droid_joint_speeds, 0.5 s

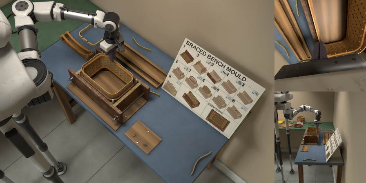R joints -76 101 91 120 -102 -86 35, 628 111 175, -6 -1 -100, -98 -20 7, 2. Torso joints 683. Base. Camera 219 -701 1264, 30 45 -84, 82 -57 -1

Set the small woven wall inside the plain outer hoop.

[0.01, -0.08, 0.11, 0.01, 0.13, 0.06, -0.01, 1.00, 0.000, 0.000, 0.000, 0.000]
